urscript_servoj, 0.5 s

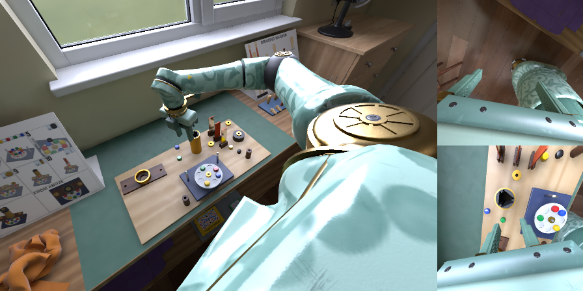R joints 81 57 -82 100 -139 106 91, 492 -333 874, 1 -9 -100, -99 -15 0, 40. L joints -19 6 8 122 47 -116 35, 243 297 673, 0 0 -100, 0 -100 0, 110. Torso joints 294. Base. Head -52 49. Camera 131 -62 1326, 40 -52 -76, -79 -61 0
servoj([1.4106, 0.9984, -1.4372, 1.7515, -2.4183, 1.8438, 1.5889]) # right
rq_move(162) # right
servoj([-0.3365, 0.0964, 0.1321, 2.1365, 0.8245, -2.0296, 0.6182]) # left
rq_move(0) # left
set_torso([0.294])
set_base([0.000, 0.000, 0.0000])
set_head([-0.9156, 0.8625])

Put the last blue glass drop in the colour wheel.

servoj([1.4029, 0.7221, -1.3895, 1.2407, -2.4793, 1.9047, 1.9124]) # right
servoj([-0.3372, 0.0961, 0.1322, 2.1374, 0.8248, -2.0298, 0.6183]) # left
set_base([0.000, 0.000, -0.0001])
